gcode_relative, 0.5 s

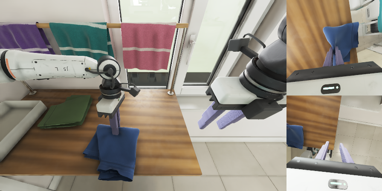R 334 -201 193, 17 0 -98, 0 -100 0, 46. L 390 111 62, -22 3 -97, -96 15 22, 10. Base. Head 0 42. Camera 154 0 467, 74 0 -67, 0 -100 0

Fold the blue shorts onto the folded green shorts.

T2 G91 G1 X24.3 Y11.8 Z48.6 A0.8 B2.3 C-5.0 S5.1
